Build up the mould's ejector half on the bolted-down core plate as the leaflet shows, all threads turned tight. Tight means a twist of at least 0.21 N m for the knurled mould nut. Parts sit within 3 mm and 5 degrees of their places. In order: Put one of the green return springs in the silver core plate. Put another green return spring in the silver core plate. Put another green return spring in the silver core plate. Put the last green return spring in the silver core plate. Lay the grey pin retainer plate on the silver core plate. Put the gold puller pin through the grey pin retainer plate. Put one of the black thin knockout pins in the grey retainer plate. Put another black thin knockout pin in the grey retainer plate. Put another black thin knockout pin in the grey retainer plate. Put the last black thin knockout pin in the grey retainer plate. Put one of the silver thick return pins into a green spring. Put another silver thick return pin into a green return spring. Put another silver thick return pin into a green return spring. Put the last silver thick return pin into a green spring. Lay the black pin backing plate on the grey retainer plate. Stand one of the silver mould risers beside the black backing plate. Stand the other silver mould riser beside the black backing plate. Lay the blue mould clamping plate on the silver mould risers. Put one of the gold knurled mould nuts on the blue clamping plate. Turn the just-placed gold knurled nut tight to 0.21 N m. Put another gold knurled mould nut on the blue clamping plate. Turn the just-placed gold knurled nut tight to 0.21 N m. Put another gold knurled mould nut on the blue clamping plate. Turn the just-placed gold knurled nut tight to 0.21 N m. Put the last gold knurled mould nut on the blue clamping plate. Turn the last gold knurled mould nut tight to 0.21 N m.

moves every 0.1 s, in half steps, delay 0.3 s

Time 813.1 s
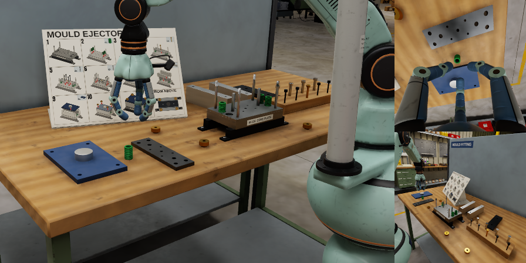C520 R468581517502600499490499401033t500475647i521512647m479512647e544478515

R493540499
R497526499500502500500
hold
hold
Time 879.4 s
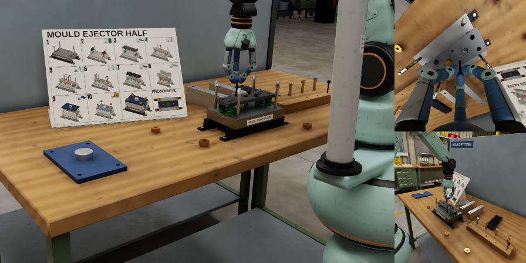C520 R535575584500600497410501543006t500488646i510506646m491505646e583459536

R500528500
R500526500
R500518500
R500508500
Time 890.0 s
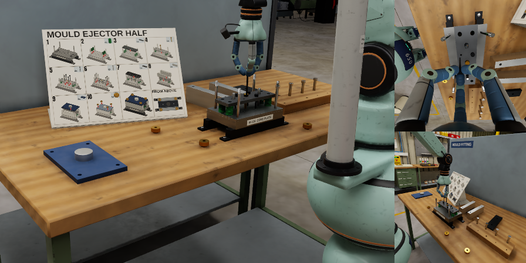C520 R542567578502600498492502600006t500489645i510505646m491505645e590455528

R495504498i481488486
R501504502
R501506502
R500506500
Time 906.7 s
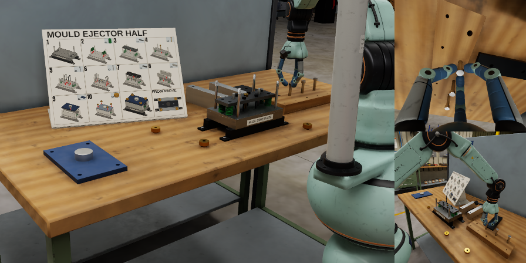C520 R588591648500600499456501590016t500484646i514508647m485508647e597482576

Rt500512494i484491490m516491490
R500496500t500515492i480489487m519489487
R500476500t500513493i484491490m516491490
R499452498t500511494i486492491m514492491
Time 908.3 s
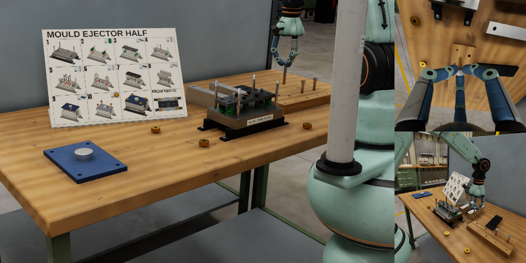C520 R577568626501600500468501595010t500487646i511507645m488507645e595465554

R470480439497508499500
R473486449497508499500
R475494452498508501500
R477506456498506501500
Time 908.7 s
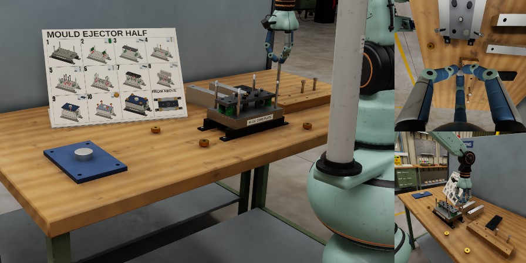C520 R569562608502600500476501597010t500487646i511507645m488507645e594458539

R482524469
R488536484500502500500
R494526494
hold
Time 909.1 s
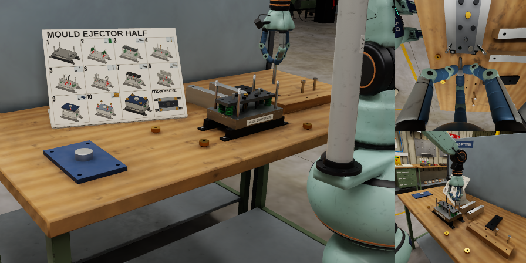C520 R564562598502600499481501598010t500487646i511507645m488507645e595455532

hold
hold
hold
R495502496
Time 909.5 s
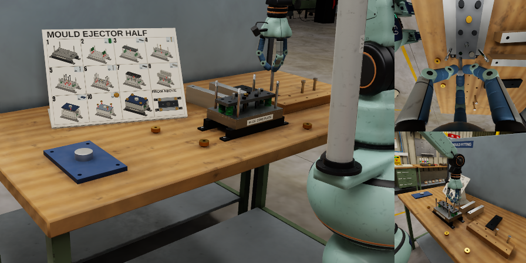C520 R563566597502600499481501598010t500487646i511507645m488507645e594456533

R491502492
R488502491
R489504493
R493504495
R499502498
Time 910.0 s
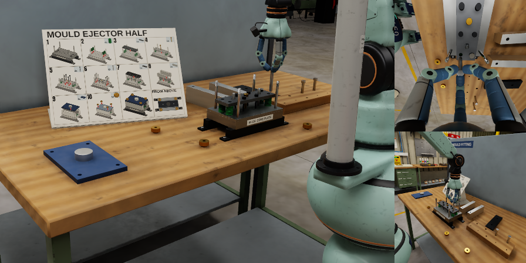C520 R562567596502600499481501598010t500487646i511507645m488507645e594456532

R501504502
R501506502
R500506500
R500506500
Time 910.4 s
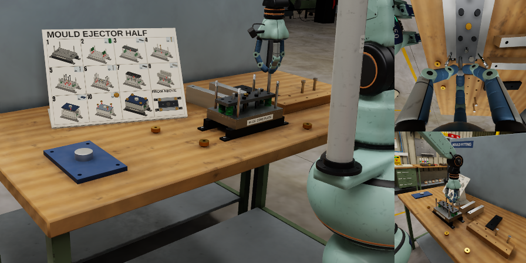C520 R560567594502600499481501598010t500487646i511507645m488507645e593456532

hold
hold
hold
R500512500
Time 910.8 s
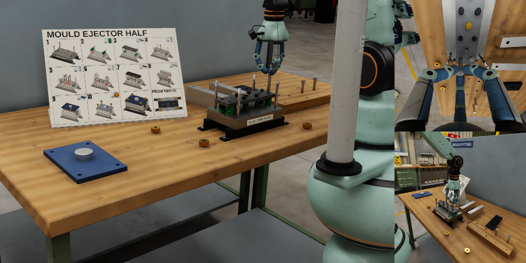C520 R560569595502600499481502598010t500487646i511507645m488507645e593456533

R500526500
R500538500
R500544500
R500538500
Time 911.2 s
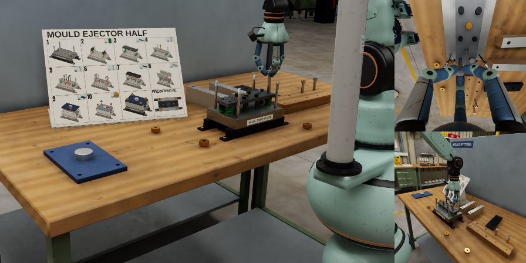C520 R560571595502600499481501598010t500487646i511507645m488507645e593456534

R500524500
R499518498
R499518498
R500518500
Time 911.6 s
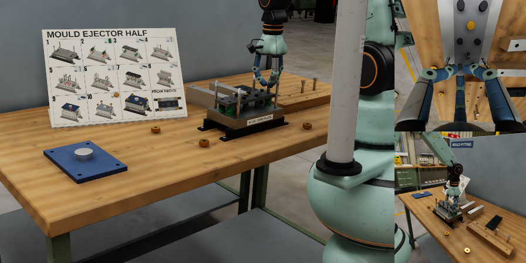C520 R560579595502600499481502598010t500487646i511507645m488507645e590458539

R500516500
R500510500
hold
hold
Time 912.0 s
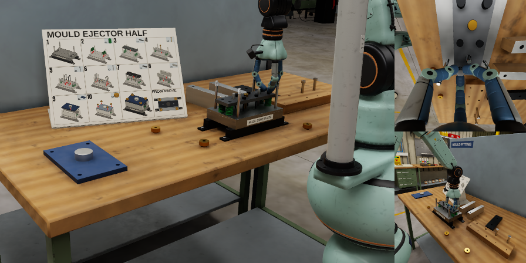C520 R561583595502600499481502598010t500488645i511507645m488507646e589460541

hold
Rt500506497i493495496m508496496
Rt500501500i499500500m501500500
Rt500498500i502501500m498501500
Rt500496500i503502500m497502500
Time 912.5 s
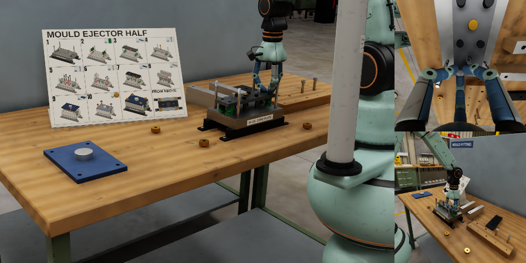C520 R561584595502600499481501598010t500488645i511507645m488507646e588460541

Rt500496499i504502499m497502499
Rt500497500
Rt500497500i503501500m498501500
Rt500497501i502501501m498501501
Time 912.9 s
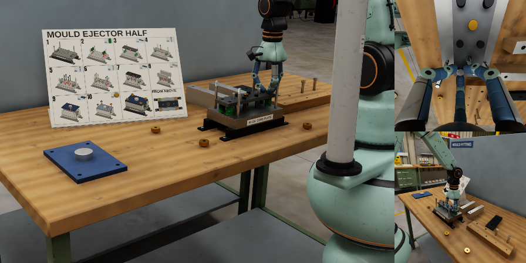C520 R561584595502600499481501598016t500484646i513508646m486508646e588460541

R500486500i502501501m498501501
R500460500t500498501
R505432509500506500500
R517414525500512500500
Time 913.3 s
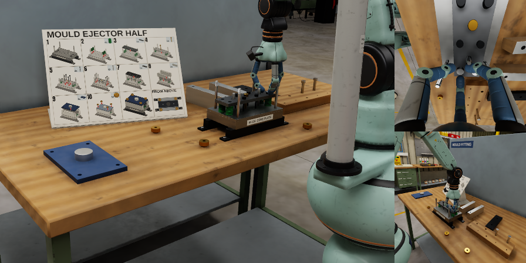C520 R561583595502600499481502598023t500481646i517510646m483510646e588460541

R533422550500516500500
R549446574500518500500
R559470593500520500500
R565492599500520500500
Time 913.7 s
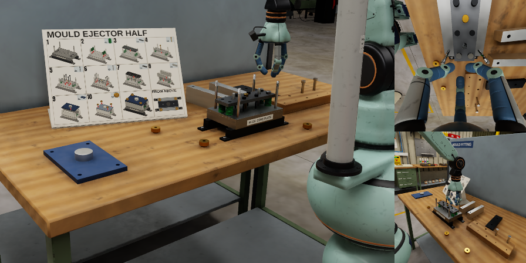C520 R563568599502600499487501599025t500479647i517510646m482510646e593457535

R565504599499518498500
R563508600501518497500
R564512601502520499500
R565514599502520499500
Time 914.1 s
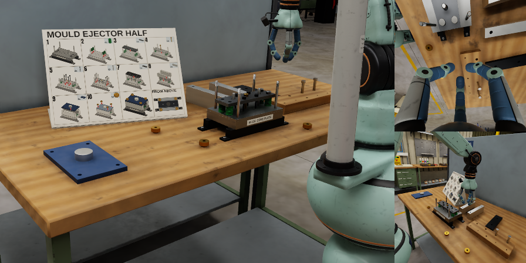C520 R576562619501600498502502600025t500479647i517510646m482510646e595459543

R563518595502518499500
R560526595503518501500
R554544582503518501500
R547566570502518499500
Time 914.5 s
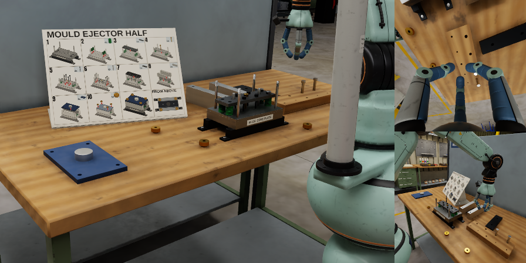C520 R588564638501600498514502599025t500479647i517510646m482510646e598468560

R531576551503514498500
R515574526503510498500
R505552509502506499500
R501524502
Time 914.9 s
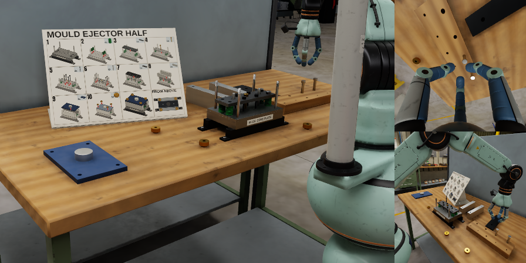C520 R601575657500600498529502596025t500479647i517511646m482510646e603481576

hold
hold
hold
hold
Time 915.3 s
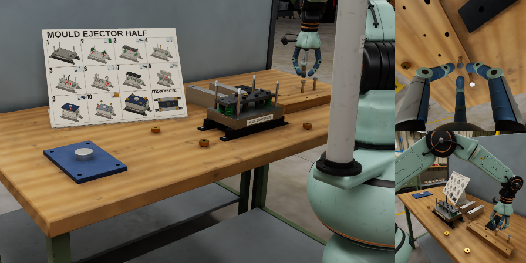C520 R602584660501600498533501595025t500479647i517510646m482510646e603487581

R499514498
R499528498
R498532501500502500500
R498528501
R500516500
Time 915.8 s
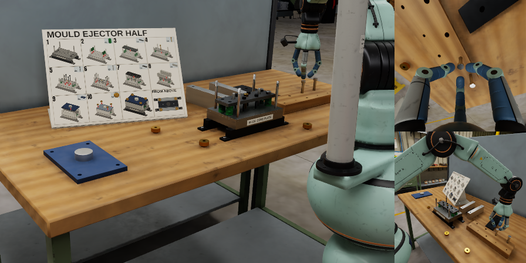C520 R602585660501600499533501595025t500479647i517510646m482510646e603487581

hold
hold
R500500500t500505500i497498500m504498500
hold
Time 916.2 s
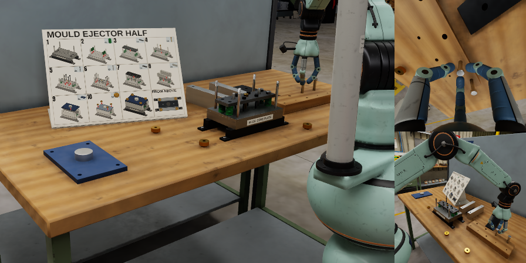C520 R601591660501600499533501594025t500479647i517510646m482510646e603490583

Rt500505500i497498500m504498500
Rt500504500i497498500m504498500
Rt500501500i500499500m501499500
Rt500507497i492495496m508495496
Rt500514493i483490490m517490490
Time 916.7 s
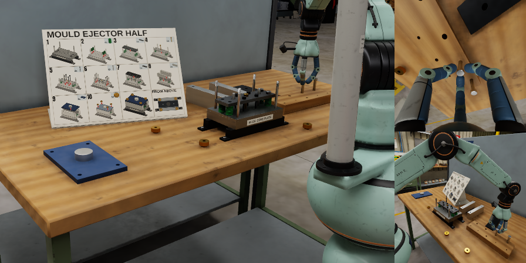C520 R601591660501600499533501594017t500484647i515509646m486509646e603490583

Rt500515492i482490489m517490489
R500496500t500512493i484491490m516491490
R500474500t500511494i486492492m515492491
R500446500500498500500
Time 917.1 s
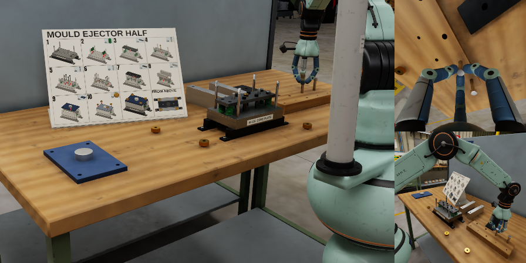C520 R601591660501600499533501594011t500487646i513507645m488507646e603490583

R498422497500492500500
R492406491500488500500i485491491
R481400479500484500500
R467398466500480500500
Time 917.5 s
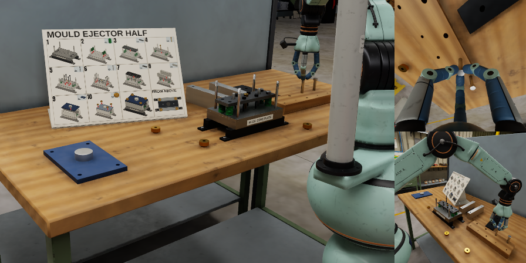C520 R601585660501600499533501594010t500488645i512507645m489506645e603487581

R450410448498478501500
R437432433497478499500
R427450424497480499500
R421466418498480501500t500512494m516492490
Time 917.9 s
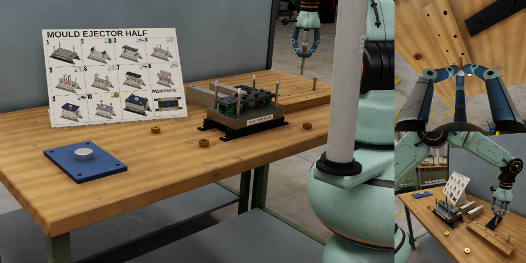C520 R597564655501600500521500598010t500488645i512507645m489506645e602477572

R418482416498478501500
R418492416497478499500
R418498416497480499500
R417500414498480501500
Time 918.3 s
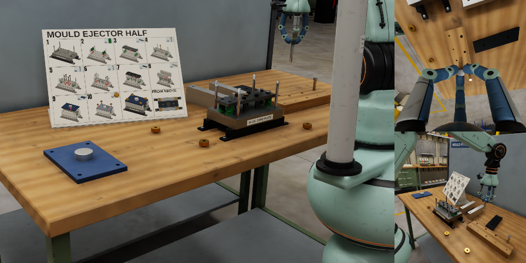C520 R582552639501600499505501600010t500488645i512507645m489506645e596466557

R419500415498480501500
R419502415498478501500
R417502414498478501500
R418502416498480501500
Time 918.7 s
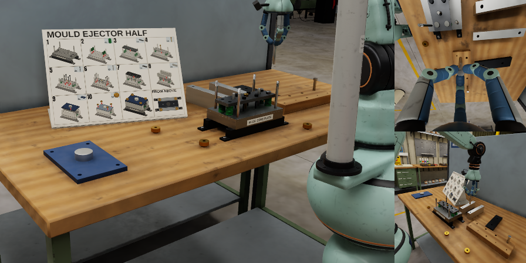C520 R565551620502600499489501599010t500488646i512507645m489506645e592460544

R422502420497480502500
R426502422497480502500
R431508427498482501500t500511494m516493491
R437518434498484501500
